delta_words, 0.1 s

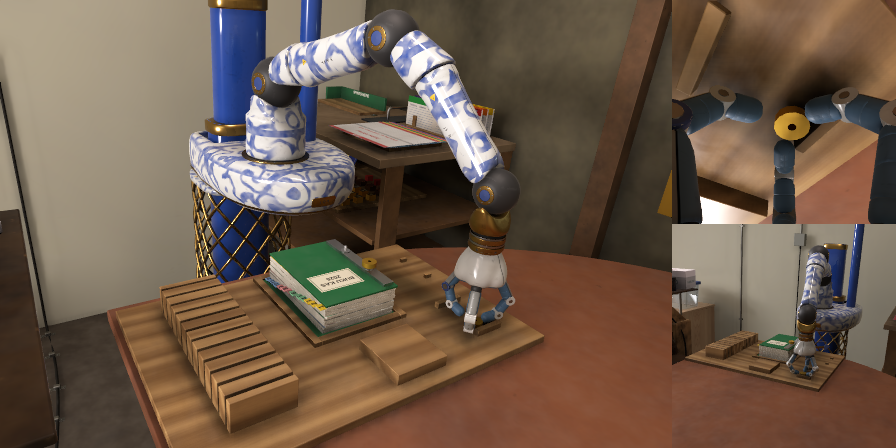R 276 503 768, 1 100 1, 62 0 -79, 37, tips 0 -27 133, 23 13 132, -23 14 132. Base. Camera 524, 2 39 92, 100 -6 0

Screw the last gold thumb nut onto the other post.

R down 4 tipaway 0 open 1t500500500i500500500m500500500 B500500500
